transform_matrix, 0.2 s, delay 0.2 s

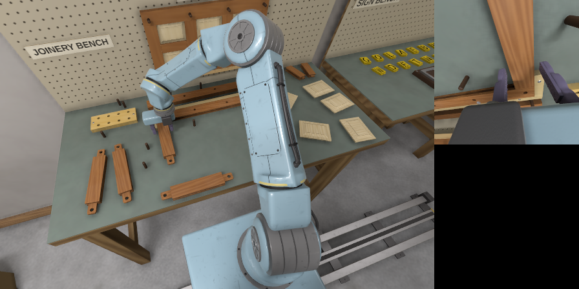R 556 168 38, -1 0 -100, 5 100 0, 51. Base. Camera 10 162 634, 56 -19 -80, -31 -95 0
matrix: -0.999 0.048 -0.006 0.556 0.049 0.999 -0.002 0.168 0.006 -0.002 -1.000 0.038; gripper: 0.051
base: 0.000 0.000 0.000

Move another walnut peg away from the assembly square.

matrix: -0.874 0.485 -0.004 0.558 0.485 0.874 0.002 0.140 0.005 0.000 -1.000 0.054
